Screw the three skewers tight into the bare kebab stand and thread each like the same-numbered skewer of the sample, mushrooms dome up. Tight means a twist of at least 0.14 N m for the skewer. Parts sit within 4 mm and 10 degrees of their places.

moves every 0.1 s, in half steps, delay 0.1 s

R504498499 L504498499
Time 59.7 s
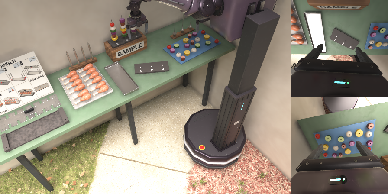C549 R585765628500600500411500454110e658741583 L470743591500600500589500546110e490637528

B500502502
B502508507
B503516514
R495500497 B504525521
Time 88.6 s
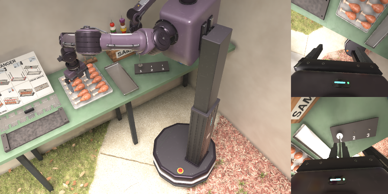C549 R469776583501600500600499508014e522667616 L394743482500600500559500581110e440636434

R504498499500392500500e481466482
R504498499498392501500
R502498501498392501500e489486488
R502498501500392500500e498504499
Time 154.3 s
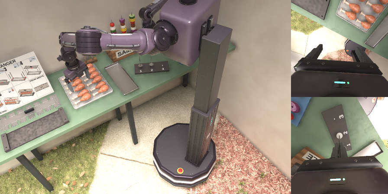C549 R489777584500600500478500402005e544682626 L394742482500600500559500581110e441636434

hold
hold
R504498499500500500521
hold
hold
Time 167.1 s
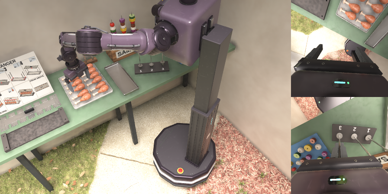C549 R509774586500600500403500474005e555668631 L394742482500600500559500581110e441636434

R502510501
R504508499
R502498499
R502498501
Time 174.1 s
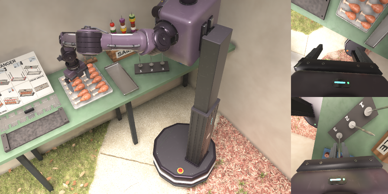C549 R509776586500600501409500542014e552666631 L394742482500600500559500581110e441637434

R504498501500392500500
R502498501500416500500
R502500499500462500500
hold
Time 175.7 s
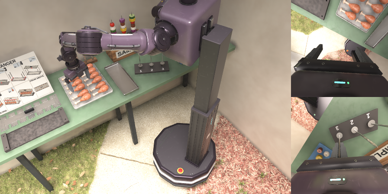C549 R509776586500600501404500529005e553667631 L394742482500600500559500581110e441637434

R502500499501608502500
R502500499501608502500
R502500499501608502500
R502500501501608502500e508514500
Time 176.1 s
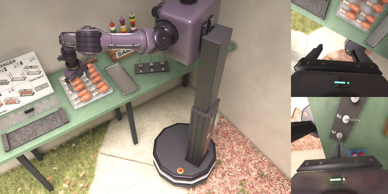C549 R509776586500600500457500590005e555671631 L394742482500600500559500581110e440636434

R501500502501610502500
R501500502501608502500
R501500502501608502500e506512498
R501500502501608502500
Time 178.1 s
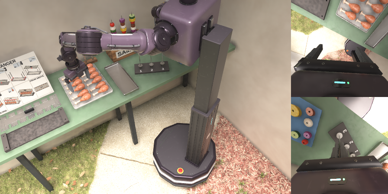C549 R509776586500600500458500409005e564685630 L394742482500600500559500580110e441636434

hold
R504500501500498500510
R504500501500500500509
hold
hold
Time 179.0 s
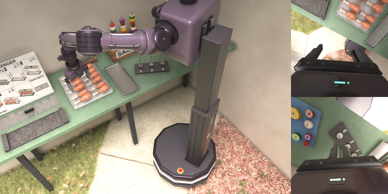C549 R509776586500600500457500410014e564685630 L394742482500600500559500581110e441636434

R502500499500412500500e490488503
R502500499500396500500
R502498499501392502500
R504498499500392500500
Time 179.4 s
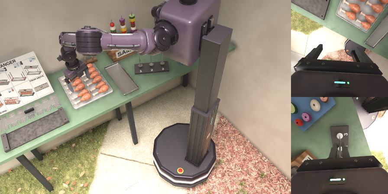C549 R509776586500600500521500402014e562683630 L394742482500600500559500581110e441636434

R504500501500392500500e488486501
R502500501500392500500
R502498499500392500500
R504498499500392500500
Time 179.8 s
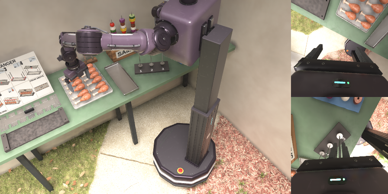C549 R509776586500600500587500450014e561680631 L394742482500600500559500581110e441637434

R502500499500392500500e488486501
R502500499500392500500
R502498499500392500500
R504498501500392500500
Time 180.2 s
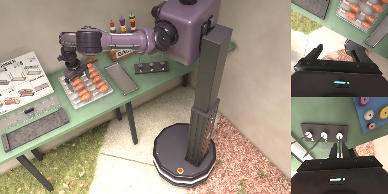C549 R509776586500600500595500530014e559678631 L394742482500600500559500581110e441636434

R502500501500392500500e490484503
R502500499500392500500
R502498499500392500500
R504498499500392500500e490484501
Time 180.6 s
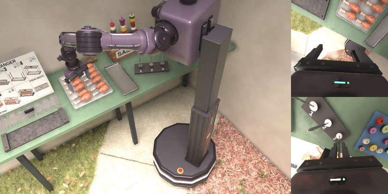C549 R509776586500600501541499591014e558675631 L394742482500600500559500581110e440636434

R502500499498392501500
R502500501498392501500
R502500501500392500500e488482501
R504498499500392500500
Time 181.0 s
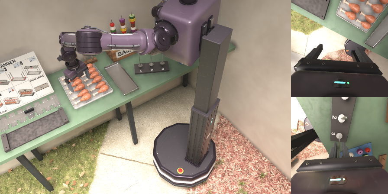C549 R509776586500600500461500592014e556672631 L394742482500600500559500581110e440636434

R504498499500392500500
R504500499500392500500
R502500499500390500500e483480498
R502498501500392500500
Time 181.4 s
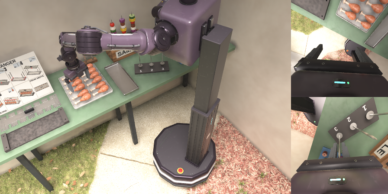C549 R509776586500600500405500532014e554669631 L394742482500600500559500581110e441636434

R504498501500400500500
R504500499500438500500
hold
R502500501500498500500
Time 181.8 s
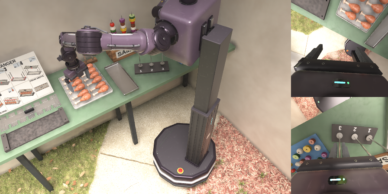C549 R509776586500600500403500474014e551665631 L394742482500600500559500581110e440636434

R502498501500500500486
hold
hold
R504500499
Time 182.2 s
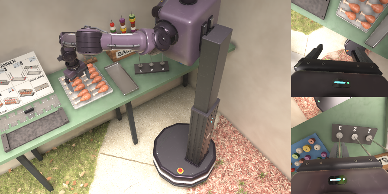C549 R509776586500600501403500474005e551665630 L394742482500600500559500581110e440636434

hold
hold
R504500499500508500500
R504500499500546500500
R504500499500586500500
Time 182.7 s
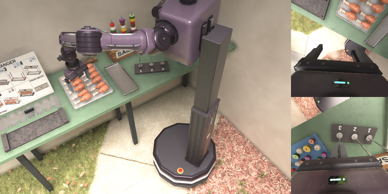C549 R509776586500600501403500477005e551665630 L394742482500600500559500581110e441636434

R504500499500604500500e507514504
R502500499500608500500
R502500499501608502500
R502500499501610502500
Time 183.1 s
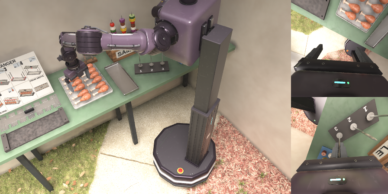C549 R509776586500600500412500548005e553668631 L394742482500600500559500581110e441637434

R502500499501610502500e509514502
R502500499501608502500
R501500502501608502500
R501500502501608502500
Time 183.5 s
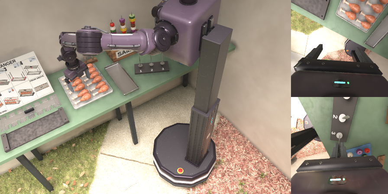C549 R509776586501600500477500597005e556672631 L394742482500600500559500581110e441637434

R501500502501608502500e506512498
R501500502501608502500
R501500502502608501500
R501500502502608501500
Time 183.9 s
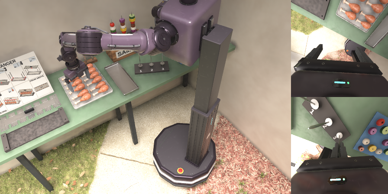C549 R509776585501600500556500583005e558675631 L394742482500600500559500581110e441636434

R501500504502610501500e506512500
R503500503502610501500
R503500503502608501500
R503500503502608499500e499510498
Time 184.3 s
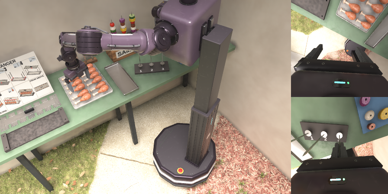C549 R509776585500600500599500513005e560679631 L394742482500600500559500581110e441637434

R503500503502608499500
R503500503502608499500
R505500503502608499500e502508499
R505500503500608500500
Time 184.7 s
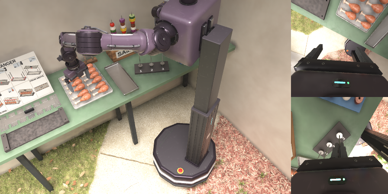C549 R509776585500600500577500436005e562681630 L394742482500600500559500581110e441637434

R505500503500608500500
R505500503500608500500
R505500503500608500500e499506498
R504500501500602500500
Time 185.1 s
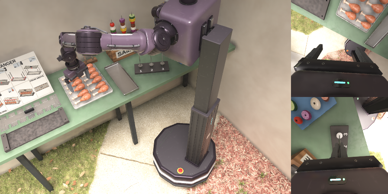C549 R509776586500600500504500400005e563684630 L394742482500600500559500581110e440636434

R504500501500562500500
R504500501500520500500
hold
hold
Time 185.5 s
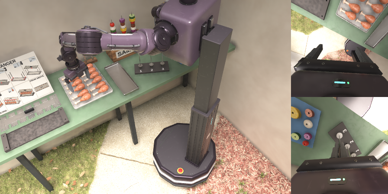C549 R509776586500600500457500410005e563685630 L394742482500600500559500581110e441636434

R504500501500500500510
R504500501500500500509
hold
hold
hold
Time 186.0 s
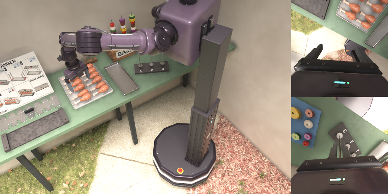C549 R509776586500600500457500410015e564685630 L394742482500600500559500581110e441636434

hold
R502500499500474500500
R502500499500430500500
R502498499500402500500
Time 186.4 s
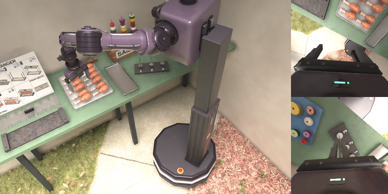C549 R509776586500600500472500404014e563685630 L394742482500600500559500581110e441636434

R504498499500394500500e490486503
R504498499500392500500
R502498499500392500500
R502500499500392500500
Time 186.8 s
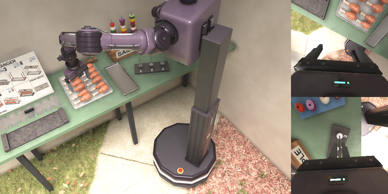C549 R509776586500600500550500414014e562682630 L394742482500600500559500581110e440636434

R502500499500392500500e488486503
R502500499500392500500
R502498501500392500500
R504498501500392500500
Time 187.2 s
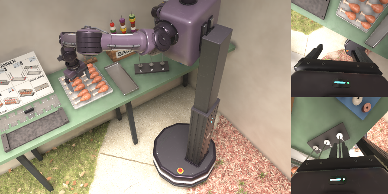C549 R509776586500600500598500479014e560680631 L394742482500600500559500581110e441637434

R504500499500392500500e490484503
R502500499500392500500
R502498501500392500500
R502498499500392500500
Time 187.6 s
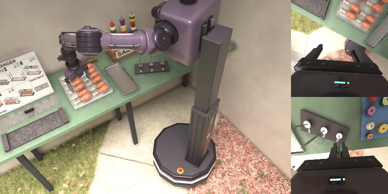C549 R509776586501600501581499558014e559677631 L394742482500600500559500581110e440636434

R502500499500392500500e490486503
R504500501500392500500
R504498501498392501500
R502498499498392501500e492484500
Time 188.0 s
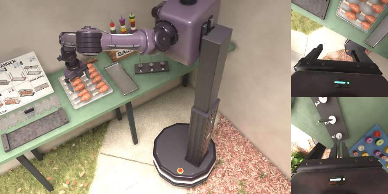C549 R509776586500600501511499599014e557674631 L394742482500600500559500581110e441637434

R504500499500392500500
R502500499500392500500e481480497
R502498499500392500500
R502498499500392500500
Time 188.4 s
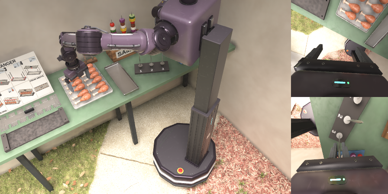C549 R509776586500600500434500575014e555670631 L394742482500600500559500581110e441636434

R504500501500392500500
R502500501500392500500
R502498499500392500500e483480498
R502498499500416500500
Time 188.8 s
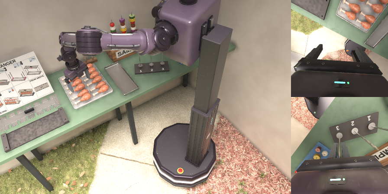C549 R509776586500600501400500502014e553667631 L394742482500600500559500581110e440636434

R504500501500460500500
hold
hold
R502498499500500500486
hold
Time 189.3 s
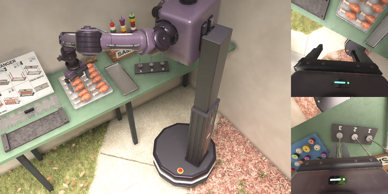C549 R509776586500600500403500474014e551665630 L394742482500600500559500581110e440636434

hold
hold
hold
hold
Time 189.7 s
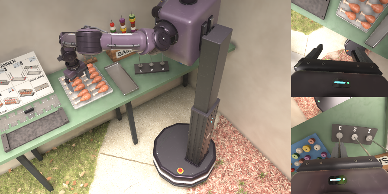C549 R509776586500600501404500474005e551665630 L394742482500600500559500581110e440636434

R504500501500526500500
R504500499500570500500
R504500499500598500500
R504500501500606500500e509516502
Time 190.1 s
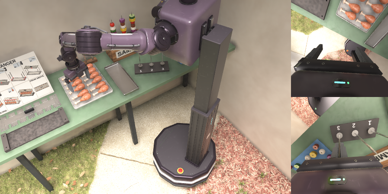C549 R509776586500600501400500509005e552666631 L394742482500600500559500581110e440636434

R502500499500608500500
R502500499501608502500
R502500501501608502500
R502500501501610502500e508514500
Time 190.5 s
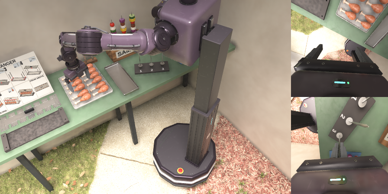C549 R509776586500600500439500579005e555670631 L394742482500600500559500580110e441636434

R502500501501610502500
R502500501501608502500
R502500501501608502500
R501500502501608502500e504510499
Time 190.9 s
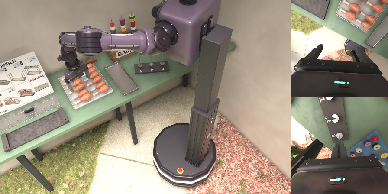C549 R509776585501600500518500598005e557674631 L394742482500600500559500581110e441636434

R501500502501608502500
R502500501502608501500
R502500501502608501500
R503500503501610502500
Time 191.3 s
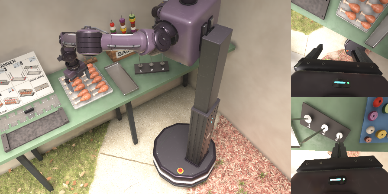C549 R509776585500600500585500553005e559677631 L394742482500600500559500581110e441637434

R503500503502608499500e499510498
R503500503502608499500
R503500503500608500500
R503500503500608500500e501508498
